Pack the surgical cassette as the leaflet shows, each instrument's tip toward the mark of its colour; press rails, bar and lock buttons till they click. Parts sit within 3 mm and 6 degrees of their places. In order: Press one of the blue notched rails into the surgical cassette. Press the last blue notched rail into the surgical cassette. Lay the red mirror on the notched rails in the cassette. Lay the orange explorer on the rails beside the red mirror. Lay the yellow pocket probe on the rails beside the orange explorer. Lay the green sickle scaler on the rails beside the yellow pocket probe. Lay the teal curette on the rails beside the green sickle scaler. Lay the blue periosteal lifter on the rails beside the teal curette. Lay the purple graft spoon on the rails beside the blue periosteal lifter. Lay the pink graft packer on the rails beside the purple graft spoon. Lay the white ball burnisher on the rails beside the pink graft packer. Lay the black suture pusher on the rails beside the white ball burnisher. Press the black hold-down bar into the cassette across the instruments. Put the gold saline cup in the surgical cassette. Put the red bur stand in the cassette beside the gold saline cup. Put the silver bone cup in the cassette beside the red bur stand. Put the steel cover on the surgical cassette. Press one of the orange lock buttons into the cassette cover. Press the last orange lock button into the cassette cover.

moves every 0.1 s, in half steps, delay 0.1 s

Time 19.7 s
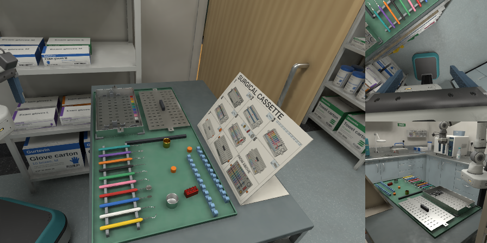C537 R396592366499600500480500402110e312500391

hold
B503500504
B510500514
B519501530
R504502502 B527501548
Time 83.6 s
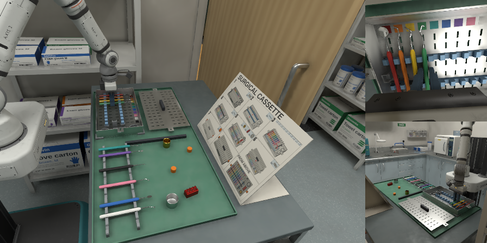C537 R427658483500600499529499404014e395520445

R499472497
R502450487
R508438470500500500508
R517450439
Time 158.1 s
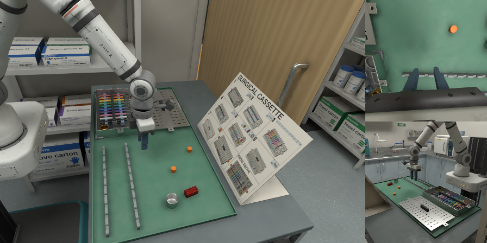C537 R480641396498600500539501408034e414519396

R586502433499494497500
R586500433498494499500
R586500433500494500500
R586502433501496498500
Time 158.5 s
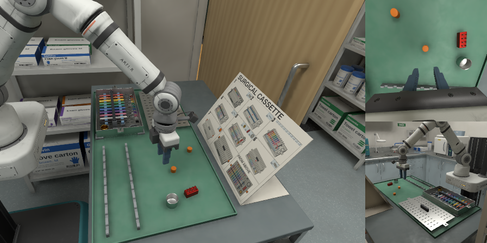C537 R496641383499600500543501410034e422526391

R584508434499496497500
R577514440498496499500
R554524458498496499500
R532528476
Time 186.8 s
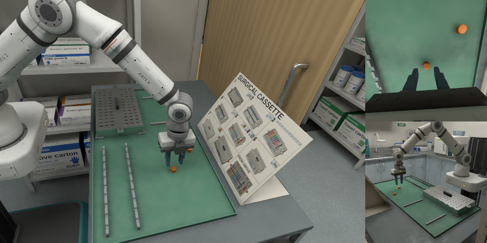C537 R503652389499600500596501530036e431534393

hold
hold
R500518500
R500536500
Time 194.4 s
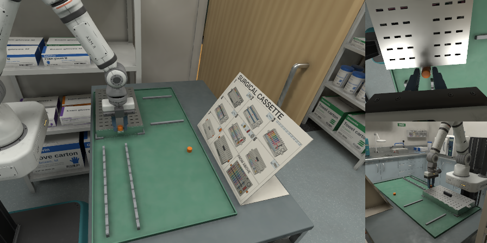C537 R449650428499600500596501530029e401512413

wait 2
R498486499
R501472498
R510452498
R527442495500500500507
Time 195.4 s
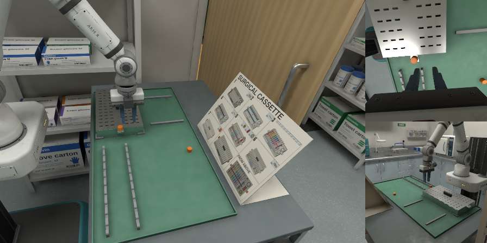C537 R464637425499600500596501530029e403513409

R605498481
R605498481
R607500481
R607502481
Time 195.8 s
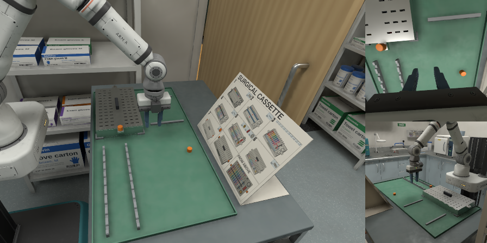C537 R487637421499600500595501530036e417522408

R605508482
R602516483
R592534485501502498500
R575550488
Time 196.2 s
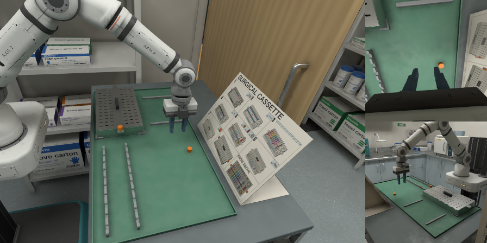C537 R510640417499600500596501530036e432536407

R545554491
R520546496
R504528500
R499514502
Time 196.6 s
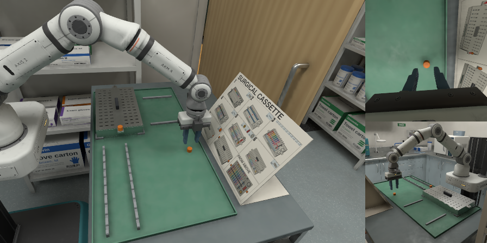C537 R519651416499600500596501529036e439545407

R497508501
hold
hold
R500498500
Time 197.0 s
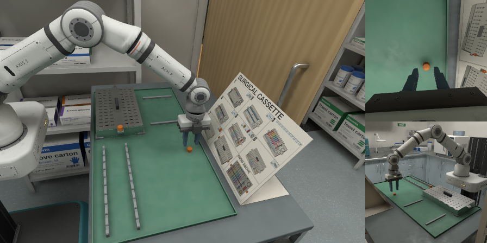C537 R518652416499600500596501529036e439545407

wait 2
R500518500
R500534500
R500540500
R500534500
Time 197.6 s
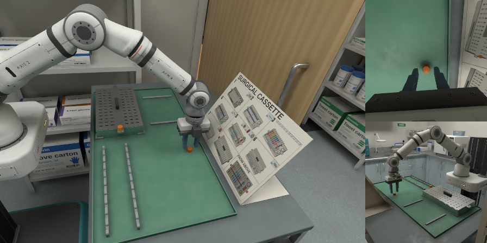C537 R519658416499600500596501529036e441548407

R498520499
hold
hold
R500498500500500500464
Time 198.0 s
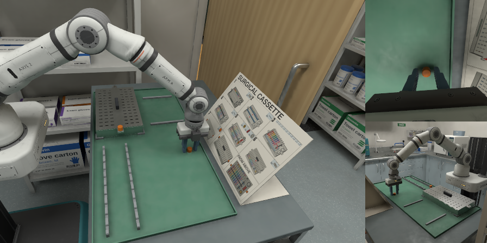C537 R518660416499600500596501529036e441549407

hold
R500500500
hold
hold
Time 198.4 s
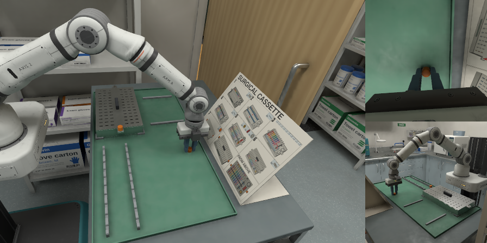C537 R518660416499600500596501529019e441550407

hold
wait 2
R500486500
R499470502
R492444507
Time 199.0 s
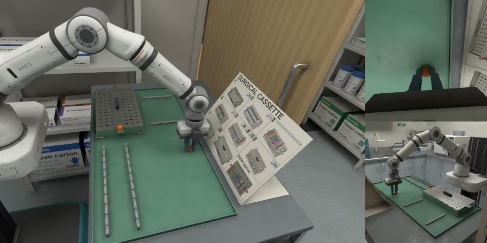C537 R519657416499600500596501529018e440548407

R481426515
R462426537
R443442557
R432464569
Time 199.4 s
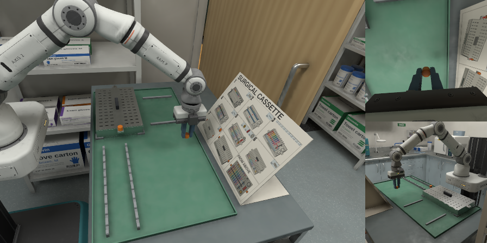C537 R511643424500600500596500529018e432536410

R425482575
R423494576
R422498577
R424498578
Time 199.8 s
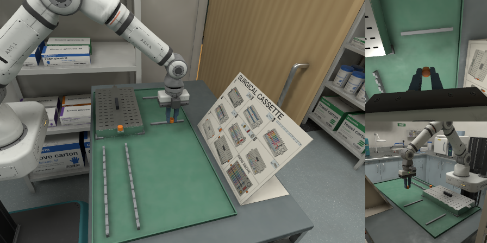C537 R494641440500600500596501529018e421527418

R424500577
R424500577
R424500578
R422500577
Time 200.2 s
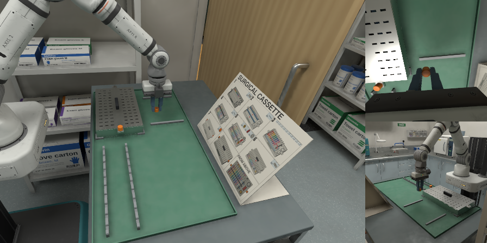C537 R478641457499600500596501529018e412522426

R424498577
R424498577
R424500578
R422500577
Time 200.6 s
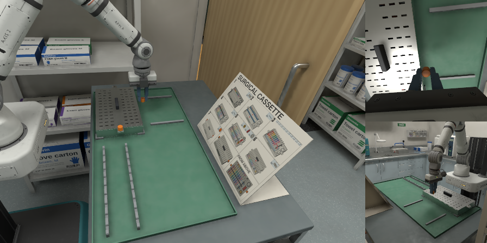C537 R461640474500600499596501529018e404520433

R424500577
R424498577
R424498578
R422500577
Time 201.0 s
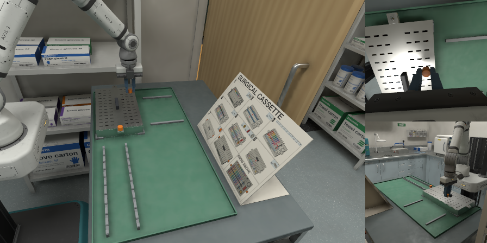C537 R444640491500600499596501529018e396519440

R423502576
R425504575
R432508569
R450514551
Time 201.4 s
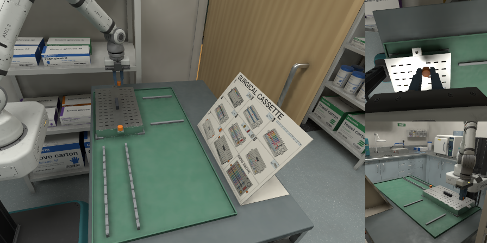C537 R428641506500600499596500529018e389520449

R469520532
R487518514
R496512503
R500506500
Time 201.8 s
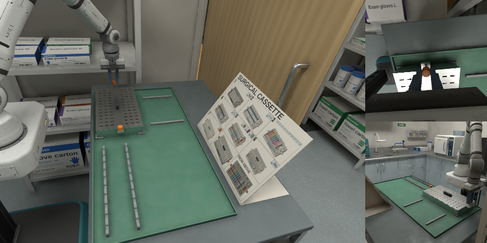C537 R424645511499600499596501529018e388522452

hold
R500500500
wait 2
R500500500
R498502499
R498508499
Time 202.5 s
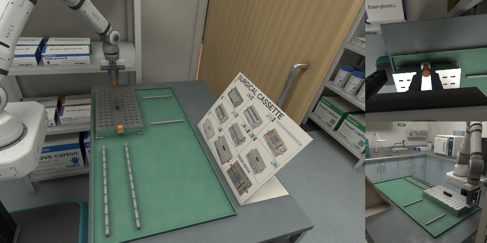C537 R424646511499600499596501529018e389523452

R500510500
R500512500
R500510500
R500508500
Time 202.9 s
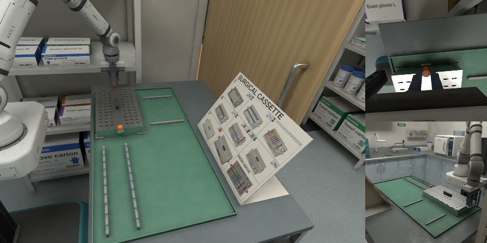C537 R424648511499600499596501529018e389524454

hold
hold
hold
R500508500
R500514500
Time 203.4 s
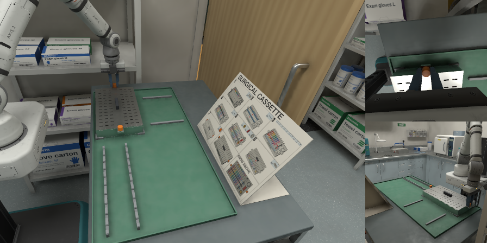C537 R424649511499600500596501529018e390524454

R500518500
R500522500
R500524500
hold
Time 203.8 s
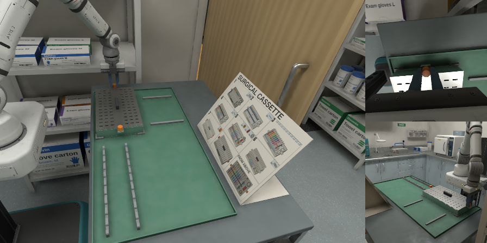C537 R424649511500600500596500529019e390524454

R500516500
R500508500
R500500500
R500494500
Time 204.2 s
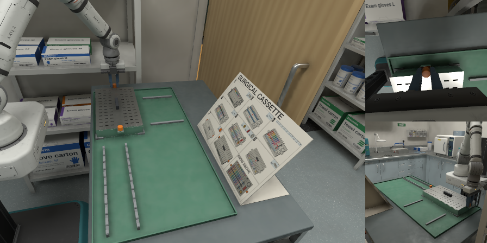C537 R424649511499600500596501529018e390524454

hold
hold
R500498500
hold
hold
hold
R500500500
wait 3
R500500500500500500510
hold
hold
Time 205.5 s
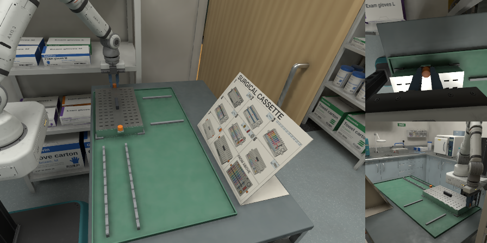C537 R424649511499600499596501529018e390524454

hold
hold
hold
R500490500
R500476500500500500540
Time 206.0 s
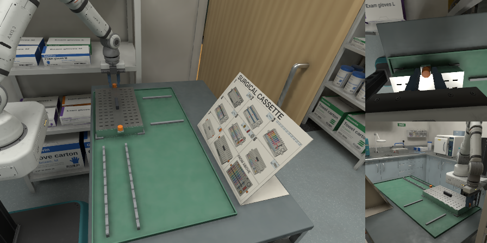C537 R424649511499600499596501529028e389524454

R500454500500500500540
R500436500500500500540
R500422500500500500540
R500416500500500500540
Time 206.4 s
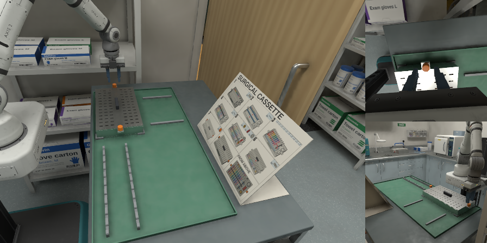C537 R424638511499600500596501529045e386519448

R500424500500500500540
R501440498500500500540
R500460500500500500540
R500476500499500502533
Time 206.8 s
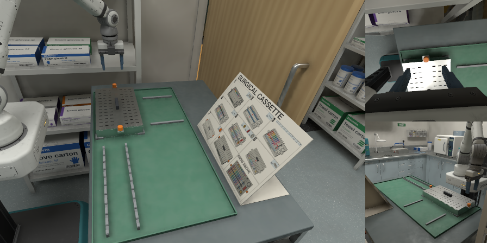C537 R424623511500600500596500529081e383515443

R500490500
R500498500500500500500
hold
hold
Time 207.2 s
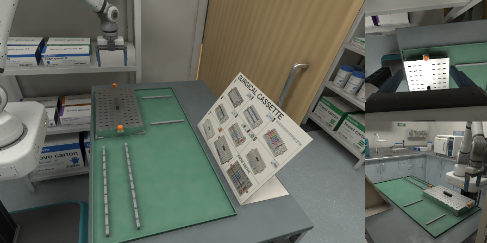C537 R424621511499600500596501529110e382514442

hold
hold
hold
hold
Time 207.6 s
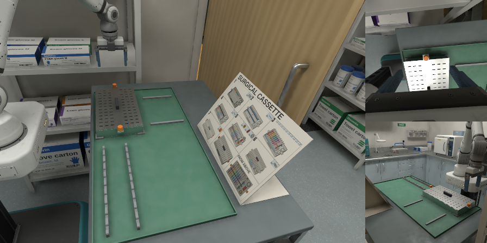C537 R424621511499600500596501529110e382514442

hold
hold
hold
hold
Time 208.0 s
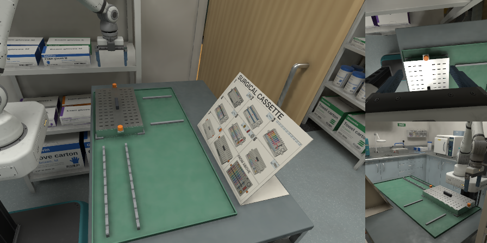C537 R424621511499600500596501529110e382514442

done
